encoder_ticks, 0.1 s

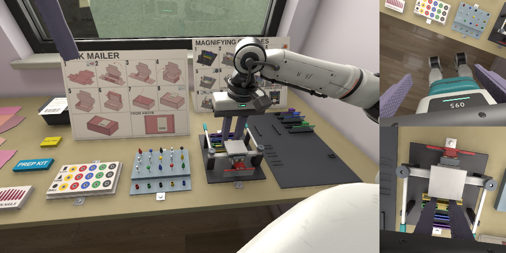R joints 76 75 -66 119 -88 101 72, 376 -349 45, 1 -1 -100, 47 88 0, 24. L joints 156 11 -104 75 -27 107 -114, 304 27 386, 0 0 -100, 0 -100 0, 128. Torso joints 221. Base. Head -33 40. Camera 141 -47 415, 64 -42 -64, -55 -84 0
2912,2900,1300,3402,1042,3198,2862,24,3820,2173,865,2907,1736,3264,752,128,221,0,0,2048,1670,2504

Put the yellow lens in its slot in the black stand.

2912,2901,1300,3402,1042,3198,2862,34,3820,2173,865,2907,1736,3264,752,128,221,0,0,2048,1671,2503
